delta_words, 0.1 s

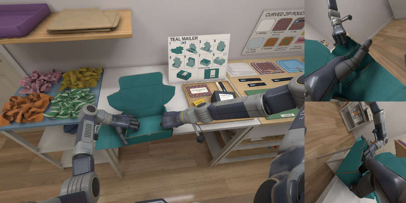R 72 632 390, -15 88 45, -97 -5 -22, 8, tips 14 23 124, 21 46 124, 6 46 125, -10 42 58, -21 40 53. L -126 679 379, 24 97 7, -97 24 -6, 6, tips 111 -65 45, 23 -84 104, 5 -87 107, -13 -78 106, -32 -69 91. Base. Head -7 49. Camera 1487, 0 75 66, 100 0 0

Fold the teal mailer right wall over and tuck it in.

R right 3 away 2 tipaway 0 close 7t503525493i498488494m498487492r500500499l500501499 L left 1 down 9 near 2 tipnear 1 ccw 1 tipleft 1 close 5t491485502i500503501m500503502r500501500l500499500 B500500500 E501500
